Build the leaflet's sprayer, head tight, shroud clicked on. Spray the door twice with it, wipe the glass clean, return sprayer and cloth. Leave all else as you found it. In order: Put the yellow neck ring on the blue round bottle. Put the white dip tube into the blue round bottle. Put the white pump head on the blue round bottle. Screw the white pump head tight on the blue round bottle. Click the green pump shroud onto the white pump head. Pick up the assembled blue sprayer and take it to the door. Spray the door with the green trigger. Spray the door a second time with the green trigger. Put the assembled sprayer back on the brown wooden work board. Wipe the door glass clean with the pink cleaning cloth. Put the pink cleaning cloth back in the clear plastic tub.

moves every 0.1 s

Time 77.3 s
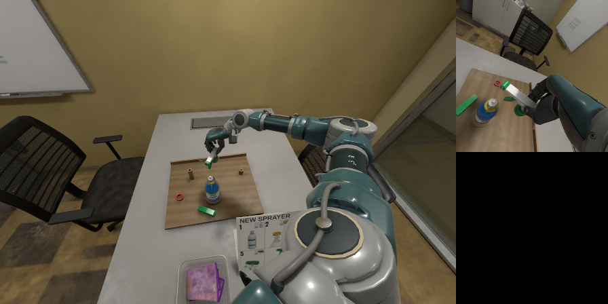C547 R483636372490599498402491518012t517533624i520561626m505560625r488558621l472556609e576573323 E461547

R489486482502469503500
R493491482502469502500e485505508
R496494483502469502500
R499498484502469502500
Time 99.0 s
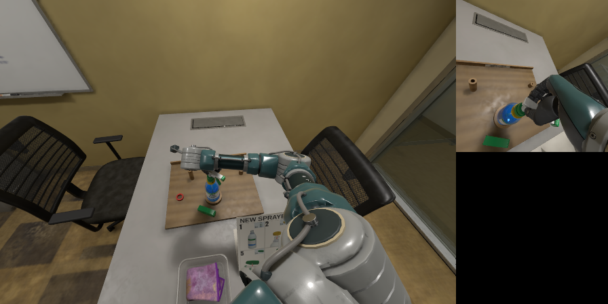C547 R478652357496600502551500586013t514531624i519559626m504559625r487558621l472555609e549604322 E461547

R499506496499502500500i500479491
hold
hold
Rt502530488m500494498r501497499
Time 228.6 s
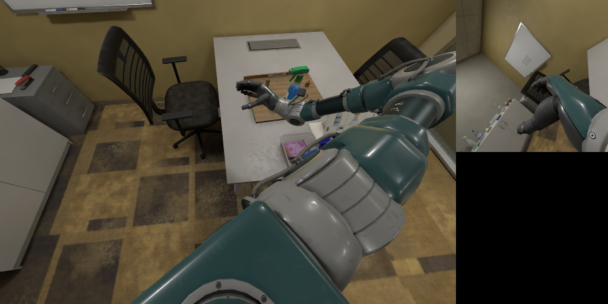C562 R513612365402503482482485597090t515494624i521599625m504599625r487600622l473598606e596555309 E463562

R501509503497502495500
R502520509493503490500
R505534517488506483500
R509544522485509478500
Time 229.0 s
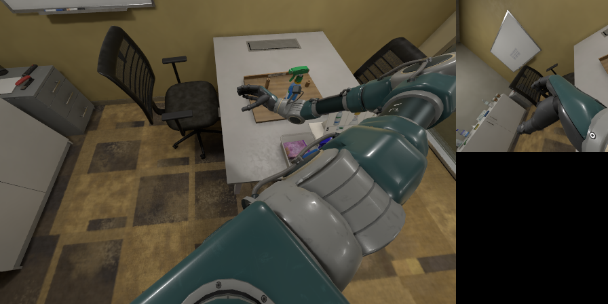C562 R514620369402514486485496599090t515494624i521599625m504599625r487600622l473598606e596556310 E463562

R515550523483512475500
R521549522483513475500
R528546520484514475500
R533542518484515475500
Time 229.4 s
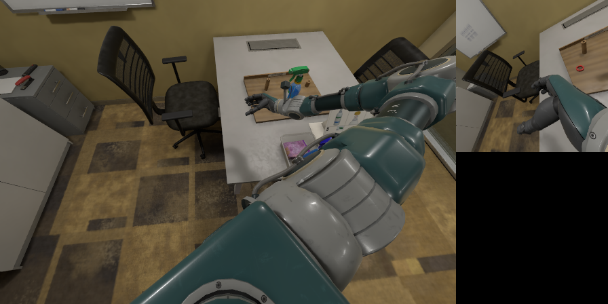C562 R524643380412547496509523597090t515494624i521599625m504599625r487600622l473598606e595558310 E463562

R538539515485517475500
R541535513486519476500
R545531508486519476500
R548527505487520476500
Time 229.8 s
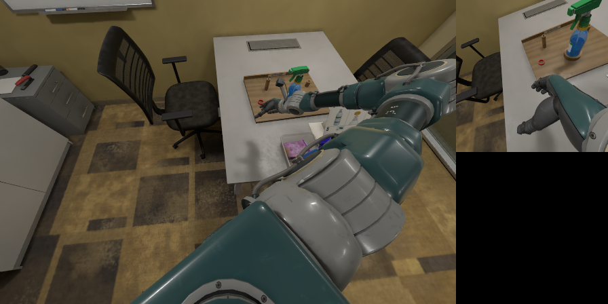C562 R542658386432574504542534584090t515494624i521599625m504600625r487600622l473598606e595559310 E463562

R551521502488521476500
R552516499488521477500
R553510496489522478500
R554506493490522478500
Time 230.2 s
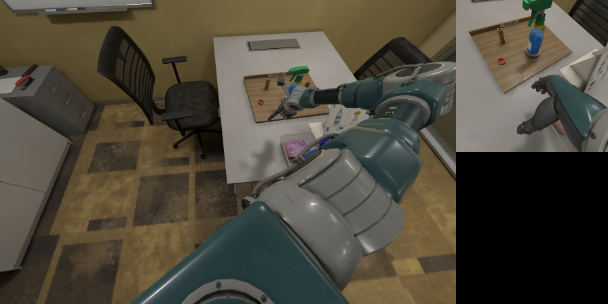C562 R565665387460591508574527561090t515494624i521599625m504600625r487600622l473598606e594560311 E463562

R553501489490523477500
R552496486491523477500
R549490482492523478500
R547488480492522478500
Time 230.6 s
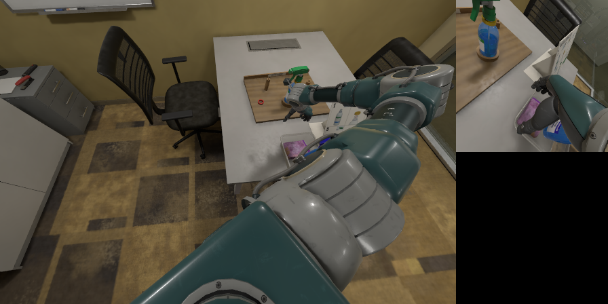C562 R587663381492600504595506532090t515494624i521599625m504600625r487600622l473598606e594562311 E463562

R541492479493520481500
R533502478495516485500
R523520478497509491500
R515534479
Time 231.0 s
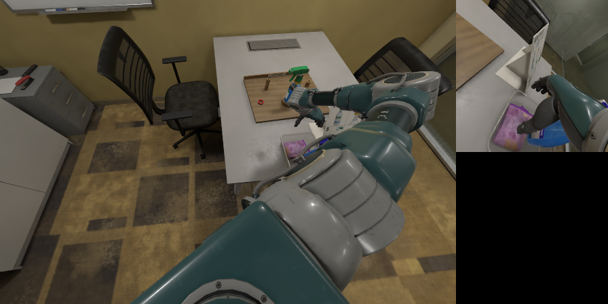C562 R600667373510599498599490513090t515494624i521599625m504600625r487600622l473598606e593566311 E463562

R509539481500501499500
R507534484
R504524488
R502513493
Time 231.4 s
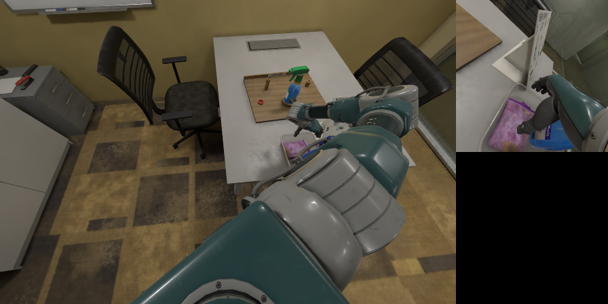C562 R603679368510599498599490513090t515494624i521599625m504600625r487600622l473598606e591573311 E463562

R501504497
hold
hold
hold
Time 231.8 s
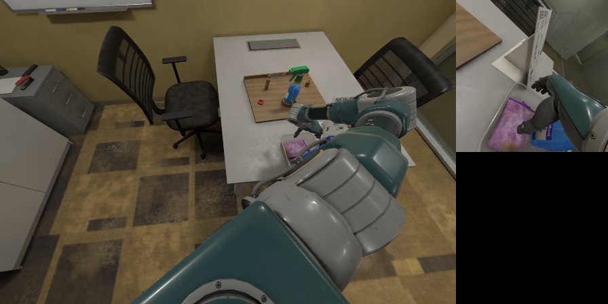C562 R603680368510599498599490513090t515494624i521599625m504600625r487600622l473598606e591574310 E463562

hold
hold
hold
R499499499
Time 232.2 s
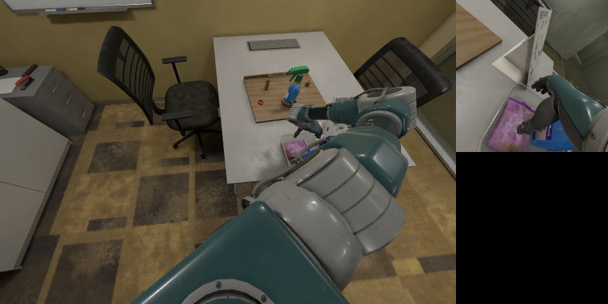C562 R603680368510599498599490513090t515494624i521599625m504600625r487600622l473598606e591574310 E463562

hold
hold
hold
R498506497
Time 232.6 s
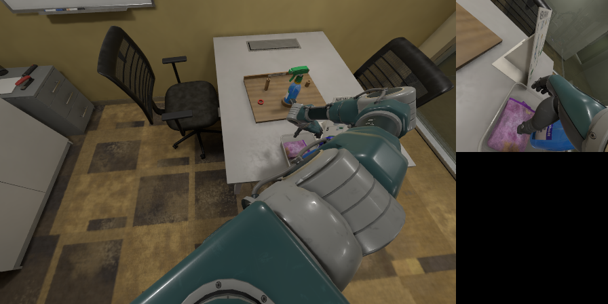C562 R603680368510599498599490513090t515494624i521599625m504600625r487600622l473598606e591574310 E463562

R497513495
R495524493
R494530492
R493534491
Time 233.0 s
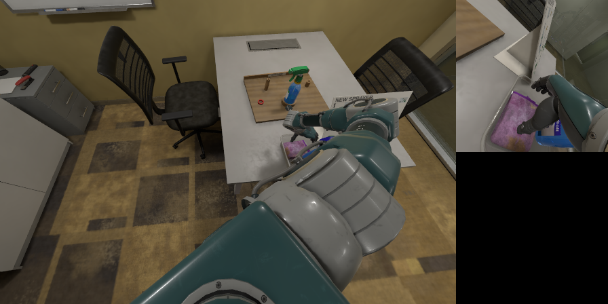C562 R601690366510599498599490513090t515494624i521599625m504600625r487600622l473598606e588582310 E463562

R493533491
R495529493
R496525495
R499519497
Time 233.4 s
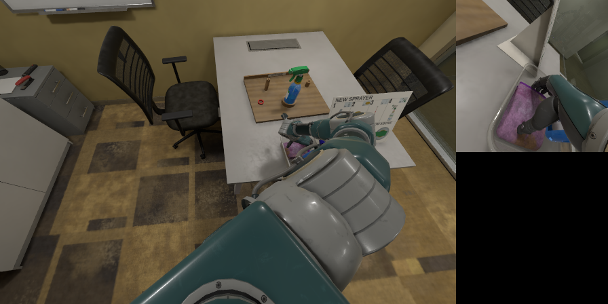C562 R600701364510599498599490513090t515494624i521599625m504600625r487600622l473598606e583592309 E463562

R499517497
R500514498
R499513498
R499510498
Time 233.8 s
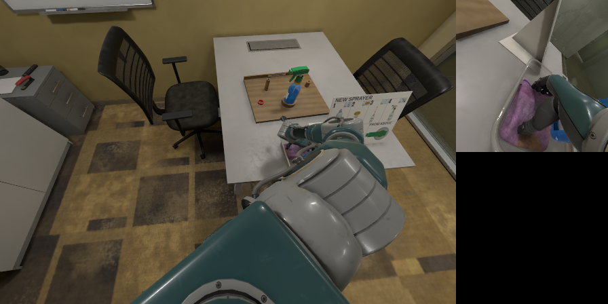C562 R600706365510600498599490513090t514494624i521599625m504599625r487600622l473598606e580597309 E463562

R498510498
hold
hold
hold
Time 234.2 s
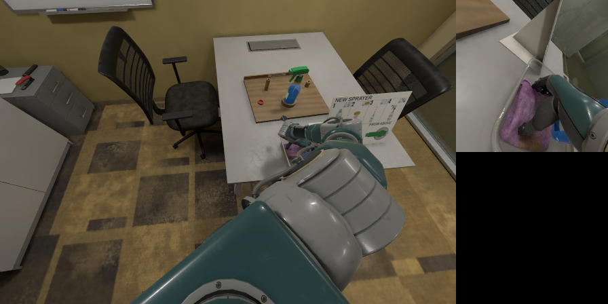C562 R600707365509600498599492513091t513493624i521599625m504599625r487600622l473598606e579598309 E463562

Rt502505500i500497500m500497500r500498500l500497502
Rt502507500i500495500m500494500r500495500l500495502
Rt502507501i500495500
Rt502509501i500495500m500494500r500495500l500499501
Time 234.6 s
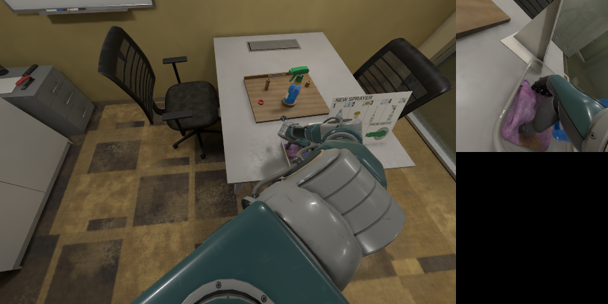C562 R600707365508600498599492513084t513496623i521594625m504594625r487596622l473593607e580598309 E463562

R499507497500500497500t502508501i500495500m500494500r500495500l500495502
Ri500495500r500495500l500490502
Rt502508501i500495500m500495501r500495500l500495501
R500507496i500494500m500495501r500495500l500497500
